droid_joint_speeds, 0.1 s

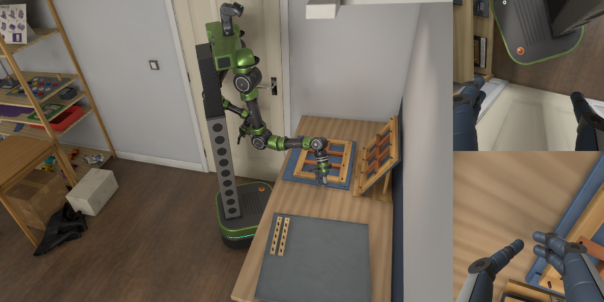R joints 39 3 103 -28 -80 -133, 388 -532 869, -2 4 -100, -5 100 4, 13, tips 0 -16 146, 12 15 147, -12 14 146. L joints -24 -41 103 1 -98 1, 90 215 684, 7 -3 -100, -92 39 -7, 126, tips 0 75 145, 12 -74 147, -12 -74 147. Torso joints 670. Base. Camera -142 -1860 2205, 2 80 -60, 98 -13 -13

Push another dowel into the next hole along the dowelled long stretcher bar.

[0.68, -0.05, 0.05, 0.18, 0.22, -0.32, 0.90, 0.000, 0.000, 0.000, 0.000, 0.000, 0.000, 0.000, 0.000, 0.000, 0.00, 0.00, 0.00, 0.00, 0.00, 0.00, 0.00, 0.000, 0.000, 0.000, 0.000, 0.000, 0.000, 0.000, 0.000, 0.000, 0.000, 0.000, 0.000, 0.00]
